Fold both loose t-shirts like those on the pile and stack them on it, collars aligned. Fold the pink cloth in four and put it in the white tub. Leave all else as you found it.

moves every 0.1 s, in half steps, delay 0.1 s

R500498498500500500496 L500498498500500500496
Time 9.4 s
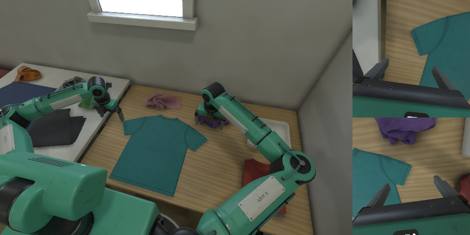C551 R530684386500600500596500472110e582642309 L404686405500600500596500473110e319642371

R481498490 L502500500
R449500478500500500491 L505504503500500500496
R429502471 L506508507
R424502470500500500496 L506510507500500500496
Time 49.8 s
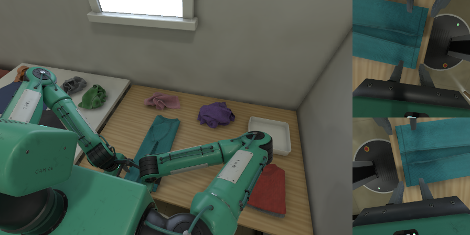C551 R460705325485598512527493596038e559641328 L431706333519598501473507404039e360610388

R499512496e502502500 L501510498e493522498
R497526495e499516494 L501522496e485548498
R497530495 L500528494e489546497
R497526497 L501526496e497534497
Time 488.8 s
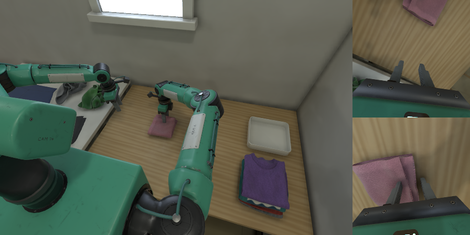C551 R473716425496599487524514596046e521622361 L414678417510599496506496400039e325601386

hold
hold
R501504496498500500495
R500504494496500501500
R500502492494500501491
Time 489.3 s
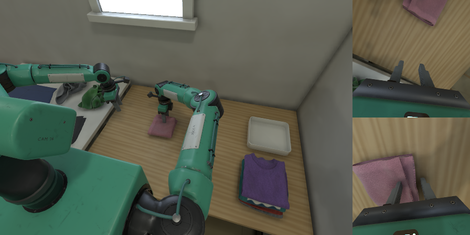C551 R473716425496599486524515596045e520623361 L414678417510599496506496400039e325601386

R500502492494500501500
R500504492492500502496
R499504490492500502500
R499504490492500502494
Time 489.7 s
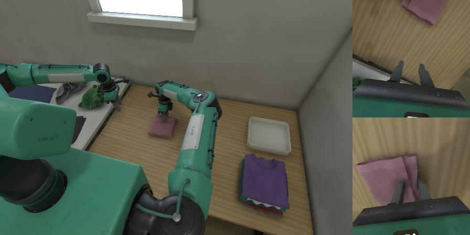C551 R472716424495598481524520595032e519624361 L414678417510599496506496400039e325601386

R500504492492500502500
R502504491494500501495
R499504490495500503500
R500504492493500504494
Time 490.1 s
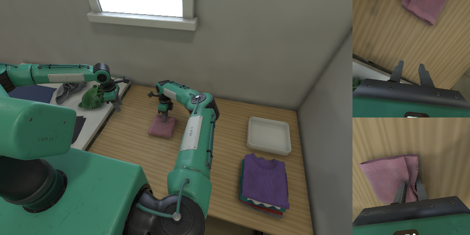C551 R472716423493597475523525594023e517626361 L414678417510599496506496400039e325601386

R499504490492500502500
R500506492492500502491
R499506490492500502491
R501506489494500501493
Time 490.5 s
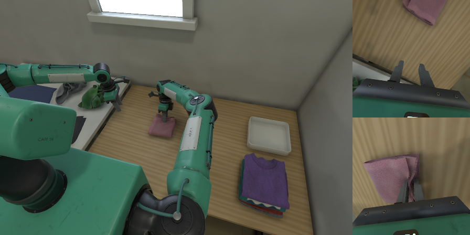C551 R472716422491595470523531592013e516628361 L414678417510599496506496400039e325601386

R502504491498500500494
R500506494500500500495
R500504494500500500495
hold
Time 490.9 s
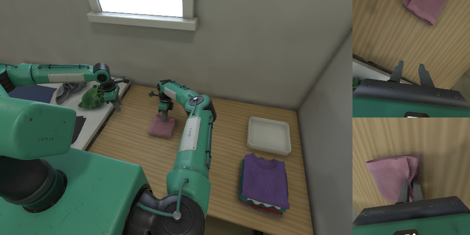C551 R472716421490594468523533591009e515629361 L414678417510599496506496400039e325601386

hold
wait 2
R501496496
R502492493
R502492491
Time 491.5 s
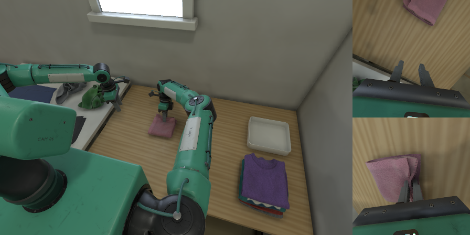C551 R472715421490594468523534591008e515628361 L414678417510599496506496400039e325601386

R502490493
R501486496
R501484496
R501484496
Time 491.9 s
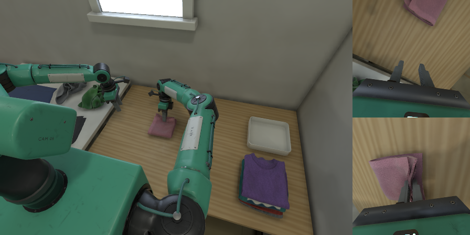C551 R472713420490594468523534591007e517627361 L414678417510599496506496400039e325601386

R501484496
R501484496
R500484494
hold
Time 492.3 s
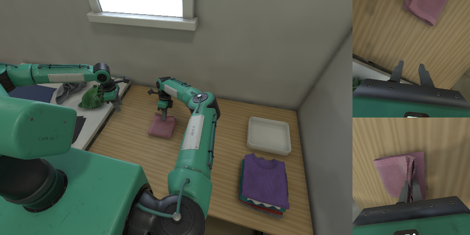C551 R471710420490594468523533591007e518625361 L414678417510599496506496400039e325601386

hold
R501498498
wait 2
R501504498
R501510498498500500500
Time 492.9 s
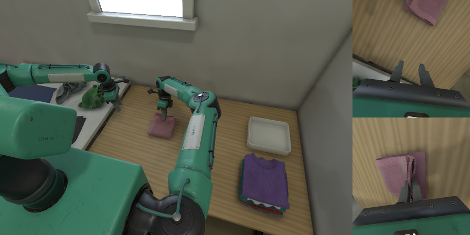C551 R471709420490594468523534591007e519624361 L414678417510599496506496400039e325601386

R501512498
R502512500
R500510500
R500508500
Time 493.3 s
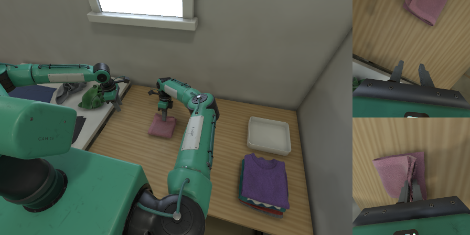C551 R472712420490594467523534591007e517626361 L414678417510599496506496400039e325601386

R500506502
R502504501500500500504
R502502501502500500500
R503502503506500499511
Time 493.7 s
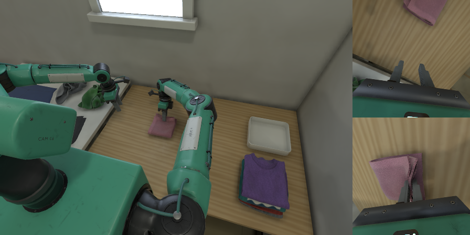C551 R472713421490594467523535591012e516628361 L414678417510599496506496400039e325601386

R504500507508500498500
R506498509508500498512
R505498511508500498500
R504500509508500498512e492496502
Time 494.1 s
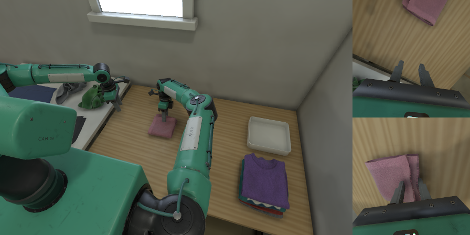C551 R472714423492595471523530593035e516627361 L414678417510599496506496400039e325601386

R504500507508500498500e494494501
R503500503508500498500
R502500500
R502502500502500500500
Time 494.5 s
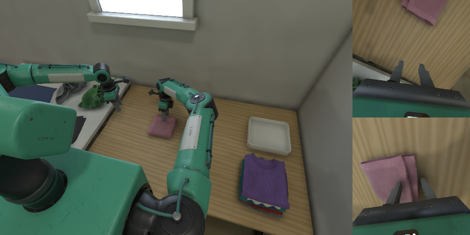C551 R473714425493597476524525594047e517626361 L414678417510599496506496400039e325601386

R501502498
R501502498
R501502498
hold
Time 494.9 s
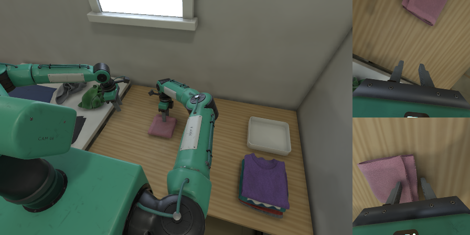C551 R473715425493597477524524594047e516626361 L414678417510599496506496400039e325601386

hold
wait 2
R501502496
R501504496
R501506496
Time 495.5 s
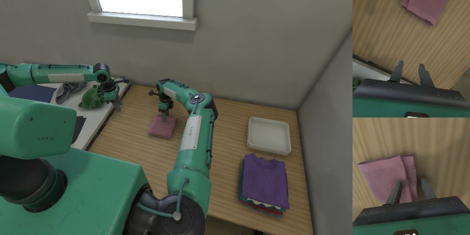C551 R473716425493597477524524594047e516627361 L414678417510599496506496400039e325601386

R501506496
hold
hold
hold
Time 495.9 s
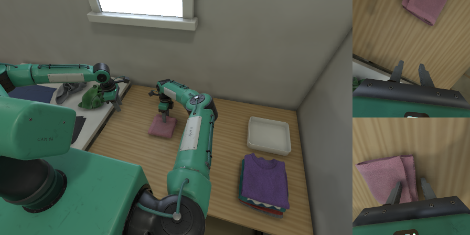C551 R473716425494597477524524594047e516627361 L414678417510599496506496400039e325601386

hold
R500506494
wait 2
R500506494498500500495
R500504492494500501500
R499504490492500502495
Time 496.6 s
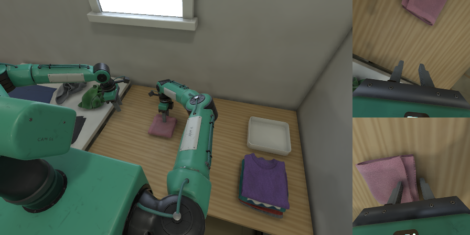C551 R473716425494597477524524594043e516627361 L414678417510599496506496400039e325601386

R499504490492500502500
R499504490491500504494
R497504486489500505500
R497504488488500503495
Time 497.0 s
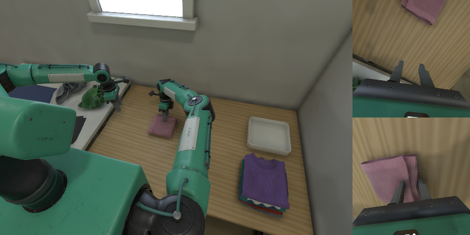C551 R472716424492595471523530592032e514629361 L414678417510599496506496400039e325601386

R497504488488500503500
R499504488486500503494
R499506486485500506500
R499504488487500505494
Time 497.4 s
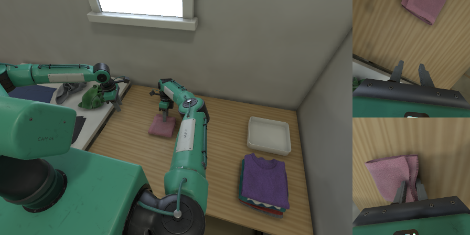C551 R472716423490592462523539589023e509632361 L414678417510599496506496400039e325601386

R499506486486500503500
R497504486490500502491
R496506484495500503491
R499504490497500503494
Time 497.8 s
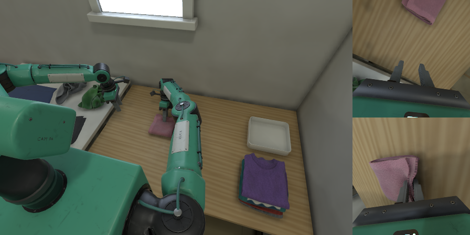C551 R472716422488589456522546586012e502635361 L414678417510599496506496400039e325601386

R502504491498500500494
R502504493500500500495
hold
R503506495
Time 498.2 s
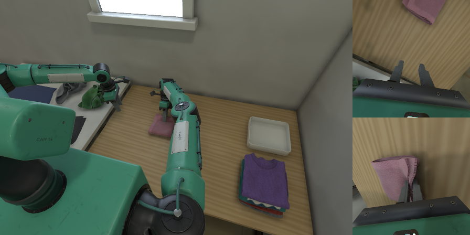C551 R471716421487588454521548585008e502636361 L414678417510599496506496400039e325601386

hold
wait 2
R502500491
R501490489503500497500
R503484489
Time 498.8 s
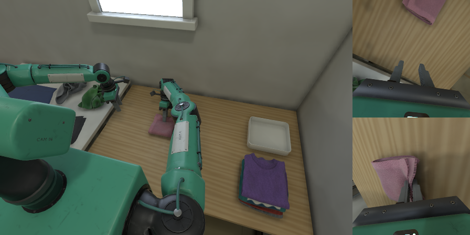C551 R471716421487588454521548585008e503636361 L414678417510599496506496400039e325601386

R503480487502500500500
R501478487
R501476489502500500500
R501476489
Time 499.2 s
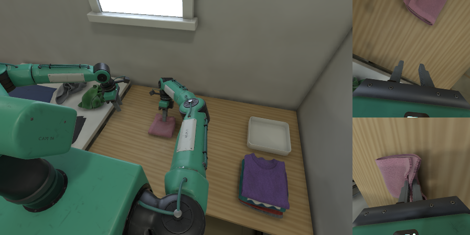C551 R472712419488589456522546586007e510632361 L415678417510599496506496400039e325601386

R501478489502500500500
R501478489
R499478490
R501478489502500500500
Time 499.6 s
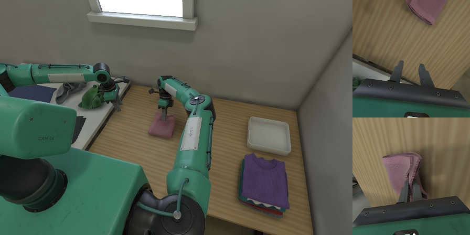C551 R472708418488590457522544587007e516628361 L414678417510599496506496400039e325601386

R502480491
R500486494
R501494496
hold
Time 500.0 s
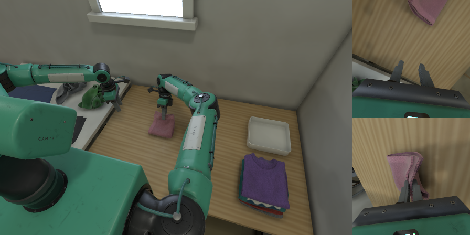C551 R471704417489590458522543587007e519625361 L414678417510599496506496400039e325601386

hold
R502474491e508482498
R505450486502500500500e524464496
R506440484e528460495
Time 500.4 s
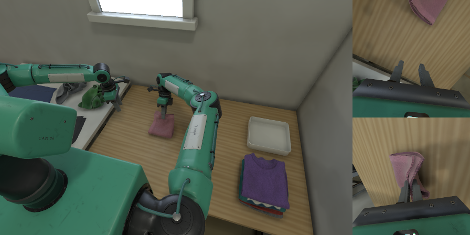C551 R472701416489590459522543588007e520624361 L414678417510599496506496400039e325601386

R508444482502500500500e526468496
R510444481e529468491
R514444480502500501500e531466490 Le505496503
R514452480
